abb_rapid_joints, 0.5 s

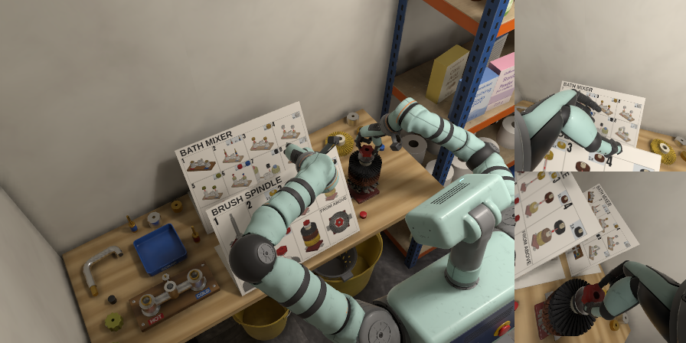R joints 66 45 -23 108 101 -117 65, 531 -138 211, -1 1 -100, 87 50 0, 18, tips 14 18 105, 12 62 105, 5 36 58. L joints 144 68 -111 119 -128 62 -51, 533 82 349, 42 -60 -68, -82 -57 0, 41, tips 12 -3 105, 13 -76 106, 5 -36 63. Torso joints 232. Base. Camera -192 533 1347, 57 -24 -78, -49 -87 -9
T_ROB_R: MoveAbsJ [66.2,45.2,-23.2,107.6,101.0,-117.3,65.4], vmax, fine, tool0;
T_ROB_R: g_MoveTo 18.1;
T_ROB_R: Set_thumb [14.0,18.5,104.6];
T_ROB_R: Set_index [12.1,62.1,105.1];
T_ROB_R: Set_middle [5.1,36.3,58.3];
T_ROB_L: MoveAbsJ [143.5,67.5,-111.3,119.4,-128.3,62.0,-50.7], vmax, fine, tool0;
T_ROB_L: g_MoveTo 40.6;
T_ROB_L: Set_thumb [12.5,-2.9,104.8];
T_ROB_L: Set_index [12.7,-75.9,105.7];
T_ROB_L: Set_middle [5.2,-36.4,62.7];
Set_torso [232.2];
Set_base [0.0,0.0,0.0];

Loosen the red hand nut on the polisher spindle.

T_ROB_R: MoveAbsJ [65.7,40.5,-15.7,95.4,118.5,-119.3,26.9], vmax, fine, tool0;
T_ROB_R: g_MoveTo 3.7;
T_ROB_R: Set_thumb [14.6,45.0,95.3];
T_ROB_R: Set_index [16.1,35.5,96.2];
T_ROB_R: Set_middle [5.2,36.9,54.1];
T_ROB_L: MoveAbsJ [143.5,67.5,-111.3,119.6,-128.5,62.0,-50.6], vmax, fine, tool0;
T_ROB_L: g_MoveTo 41.4;
T_ROB_L: Set_thumb [12.6,-2.0,104.7];
T_ROB_L: Set_index [12.7,-76.1,105.7];
T_ROB_L: Set_middle [5.5,-36.4,63.1];
Set_base [0.0,-0.1,0.0];
